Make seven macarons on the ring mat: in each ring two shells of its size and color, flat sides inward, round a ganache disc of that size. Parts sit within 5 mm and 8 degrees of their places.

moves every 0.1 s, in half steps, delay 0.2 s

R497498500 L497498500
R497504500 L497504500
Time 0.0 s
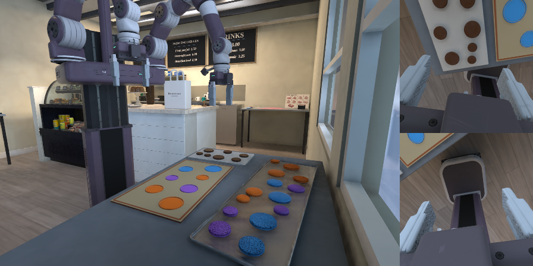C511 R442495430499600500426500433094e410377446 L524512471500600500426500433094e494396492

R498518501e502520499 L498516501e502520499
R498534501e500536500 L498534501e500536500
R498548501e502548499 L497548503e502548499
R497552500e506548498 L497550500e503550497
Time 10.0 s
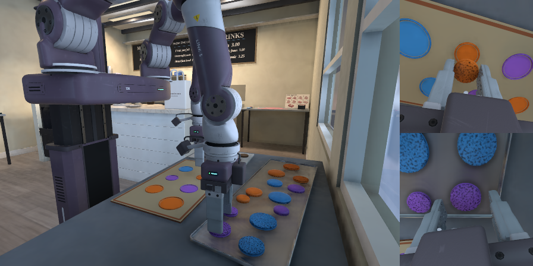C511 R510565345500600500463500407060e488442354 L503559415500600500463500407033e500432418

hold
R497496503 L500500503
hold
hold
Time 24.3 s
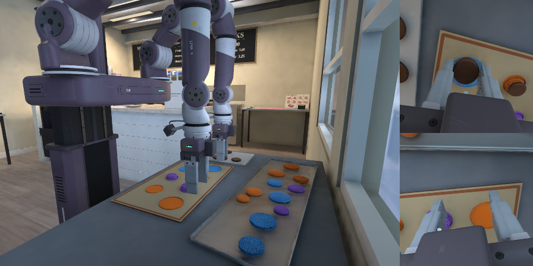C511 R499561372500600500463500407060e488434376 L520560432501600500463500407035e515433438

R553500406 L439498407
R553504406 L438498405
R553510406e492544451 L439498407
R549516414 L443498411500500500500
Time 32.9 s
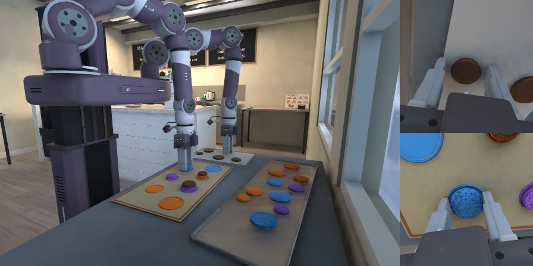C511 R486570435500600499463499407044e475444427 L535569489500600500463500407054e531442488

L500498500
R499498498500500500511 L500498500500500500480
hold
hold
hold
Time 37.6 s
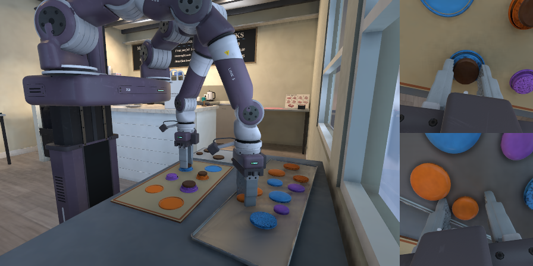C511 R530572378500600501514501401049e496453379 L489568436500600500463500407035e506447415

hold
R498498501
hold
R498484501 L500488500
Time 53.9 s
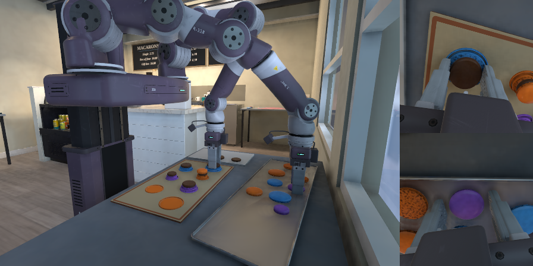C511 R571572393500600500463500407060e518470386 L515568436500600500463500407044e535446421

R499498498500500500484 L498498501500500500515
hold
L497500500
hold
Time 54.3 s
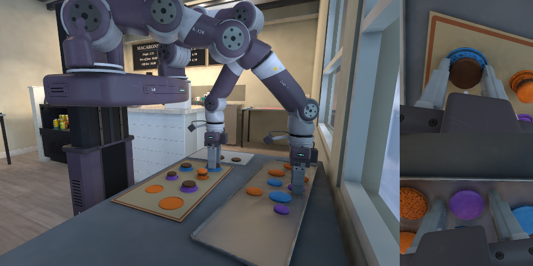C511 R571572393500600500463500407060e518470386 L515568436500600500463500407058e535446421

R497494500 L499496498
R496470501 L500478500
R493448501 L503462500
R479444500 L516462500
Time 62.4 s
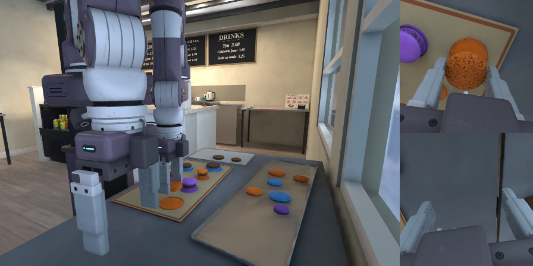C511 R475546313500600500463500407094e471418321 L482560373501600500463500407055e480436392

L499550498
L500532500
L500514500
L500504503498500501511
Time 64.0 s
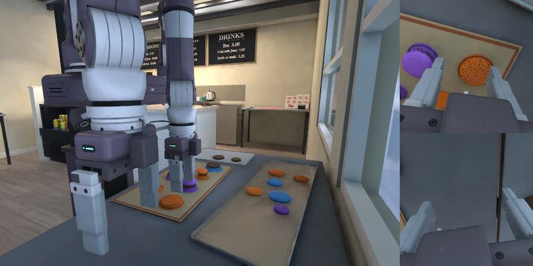C511 R475546313500600500463500407094e471418320 L492559376500600500462500407060e487435393

L601498539
L601498539
L601500539
L602500538
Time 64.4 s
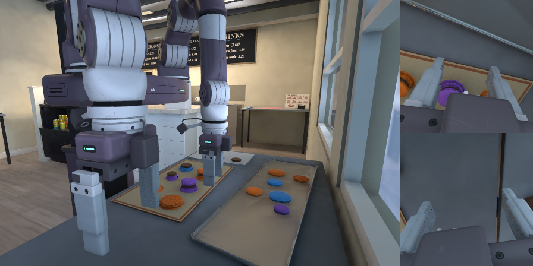C511 R475546313500600500463500407094e471418320 L513559383500600500463500407060e504434398

L602500538
L602500538
L602500538
L602500538
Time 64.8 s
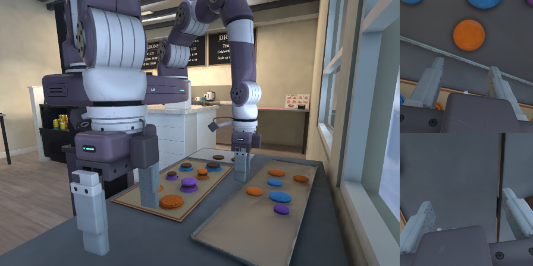C511 R475546313500600500463500407094e471418320 L534559391500600500463500407060e519435406

L602500538
L602500538502498499500
L602504538
L602508538
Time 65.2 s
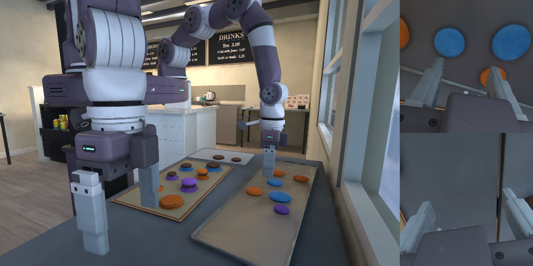C511 R475546313500600500463500407094e471418320 L556559398499600500463500407060e532438416

L594514534
L583516531
L561514524
L539510517
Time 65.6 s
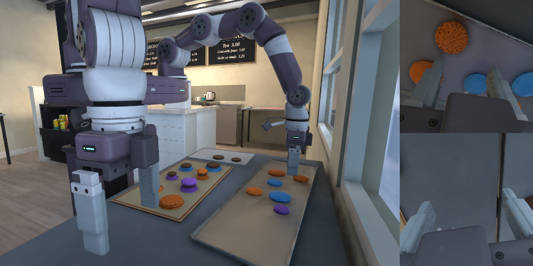C511 R475546313500600500463500407094e471418320 L576561405499600500463500407060e541446424

L518506508
hold
hold
hold
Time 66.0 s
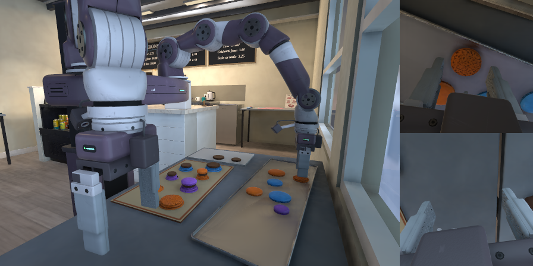C511 R475546313500600500463500407094e471418320 L583563408500600500463500407060e545452428

hold
L501516502
L501532502
L500532503
L498518501
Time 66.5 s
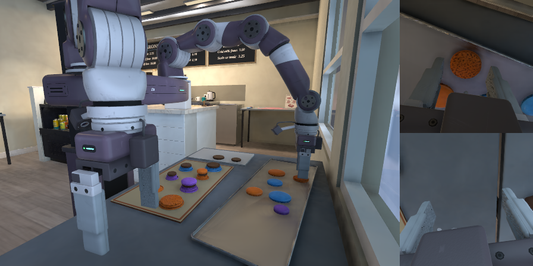C511 R475546313500600500463500407094e471418320 L583566408500600500463500407060e545453428

L498508501
hold
hold
L500498503499500498483
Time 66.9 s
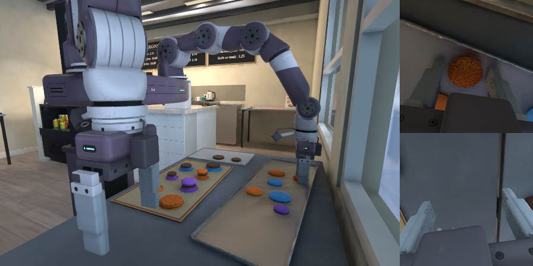C511 R475546313500600500463500407094e471418320 L583570408500600500463500407060e545458428

hold
hold
hold
L498494501
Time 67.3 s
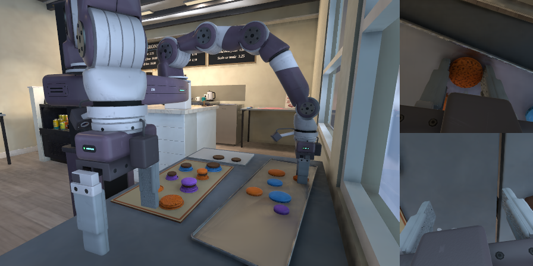C511 R475546313500600500463500407094e471418320 L584569408501600500463500407044e545458428

L497474503
L493454501
L478452496
L455464491
L430478487
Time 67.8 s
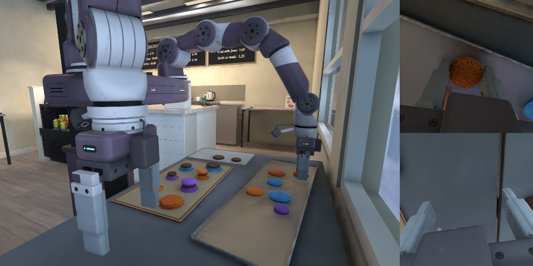C511 R475546313500600500463500407094e471418320 L583565408501600500463500407044e545453428

L411488480
L398494478
L391496476
L388498476
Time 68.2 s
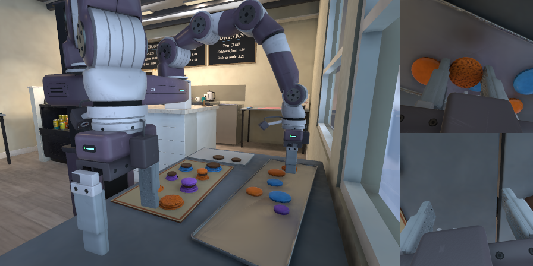C511 R475546313500600500463500407094e471418320 L570560405501600500463500407044e539443424

L387500477
L388500479
L389498477
L388498476
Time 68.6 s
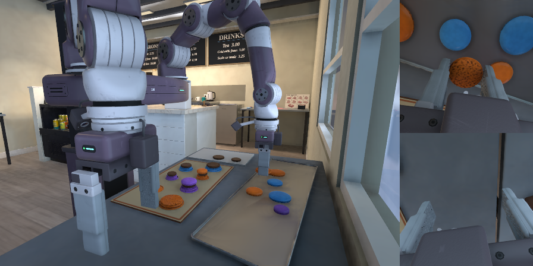C511 R475546313500600500463500407094e471418320 L547560399501600500463501407044e529437415

L388498476
L388500479
L389500477498500501500
L388500476
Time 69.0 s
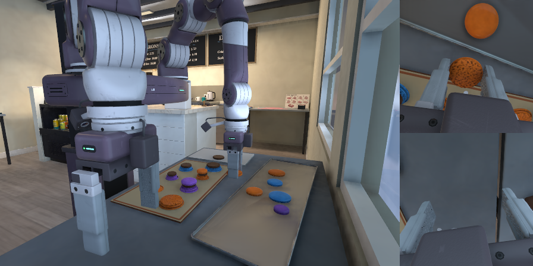C511 R475546313500600500463500407094e471418320 L524559394501600500463500407044e515434406

L388500479e407500476
L398500481e407502486
L411498480e418502492
L433498482e438502496
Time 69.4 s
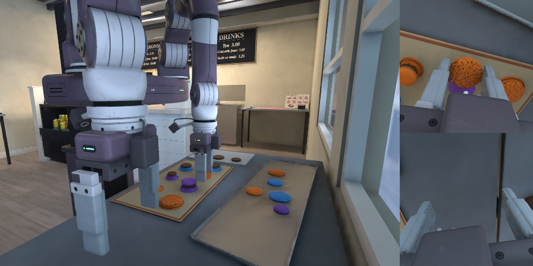C511 R475546313500600500463500407094e471418320 L501560389500600499463500407044e498434399

L457498487e459502502
L479498492e479502503
Le490500506
hold
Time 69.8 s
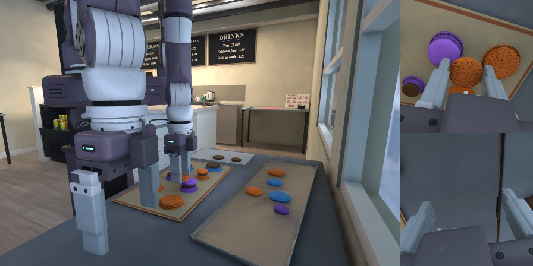C511 R475546313500600500463500407094e471418321 L486560386500600499463499407044e485434397

hold
hold
hold
B496500500
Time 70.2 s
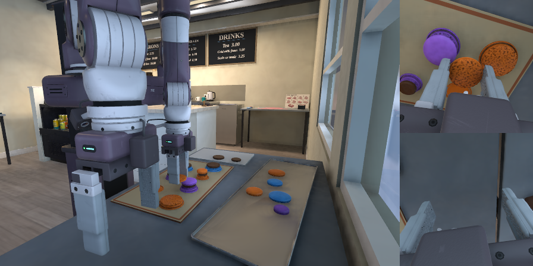C511 R475546313500600500463500407094e471418321 L486560385500600499463499407044e484434397

B483500500
B468500500
B457500500
B457500499
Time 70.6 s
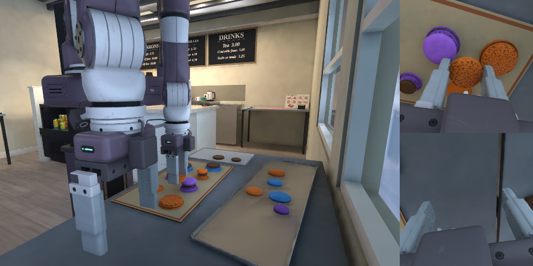C511 R475546313500600500463500407094e469418321 L485560385500600499463499407044e482434398

B466500499
B483500500
hold
hold
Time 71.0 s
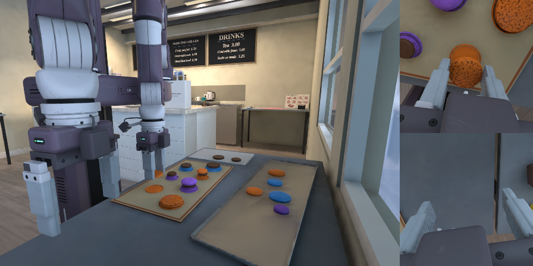C511 R455545321501600500463500407094e453418327 L466559393501600499463499407044e466434404

L506500500
hold
hold
hold
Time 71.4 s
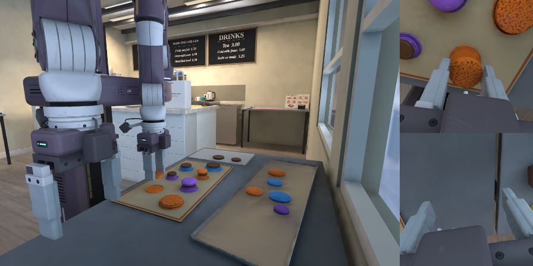C511 R458546320500600500463500407094e453418328 L468560392499600500463499407044e466434405

hold
hold
hold
hold
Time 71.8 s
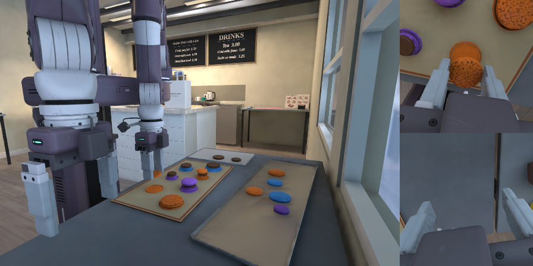C511 R456545321501600500463500407094e452418328 L467559393500600499463499407044e465434405

L498526504e501526483
L497552505e503550470
L498552504e503550476
L500534503e502534490
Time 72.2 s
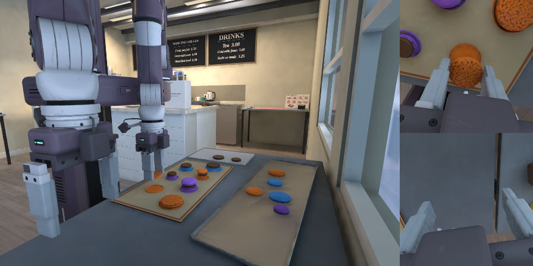C511 R456545321500600500463500407094e452418328 L467561393500600499463499407044e466436403

L500516503e502516496
L497504503498500501511e502506499
Le500500500
hold
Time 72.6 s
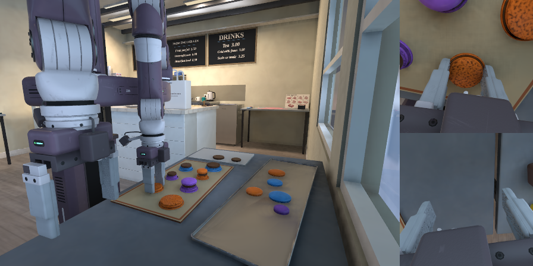C511 R456546320500600500463500407094e452418328 L467570393500600500463500407044e466443400

hold
L500494503
L500474503
L504454505
